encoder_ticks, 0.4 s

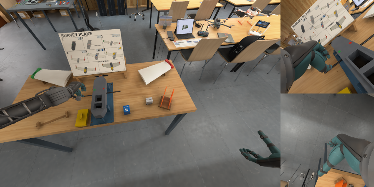R joints 35 117 -60 130 84 -39 -155, 396 -499 189, 86 0 -50, -50 0 -86, 96, tips 15 -12 123, 21 106 124, 4 106 125, -13 107 122. L joints 94 78 -114 106 36 -42 69, 584 444 147, 20 8 -98, -96 -18 -21, 24, tips 15 -27 124, 24 -66 126, 6 -66 126, -10 -40 66. Torso joints 426. Base. Head 8 55. Camera 231 10 720, 57 8 -82, 14 -99 0
2452,3383,1366,3526,3004,1605,279,96,15,-12,123,21,106,124,4,106,125,-13,107,122,3123,2931,750,3255,2457,1573,2828,24,15,-27,124,24,-66,126,6,-66,126,-10,-40,66,426,0,0,2048,2138,2673

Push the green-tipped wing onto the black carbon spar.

2452,3383,1366,3526,3004,1605,280,96,15,-12,123,21,106,124,4,106,125,-13,107,122,3133,2948,757,3265,2478,1567,2799,25,15,-26,124,24,-67,125,6,-66,126,-10,-40,66,426,0,0,2048,2138,2673
